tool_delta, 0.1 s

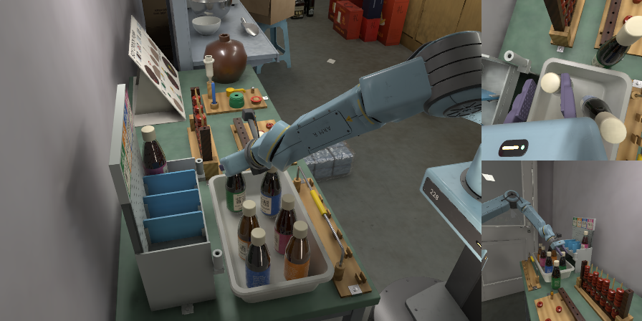R -13 564 739, -45 64 62, 81 0 58, 42. Base. Camera 726, -1 61 79, 100 2 0

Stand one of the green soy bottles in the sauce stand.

R500500500500500500477 B500500500
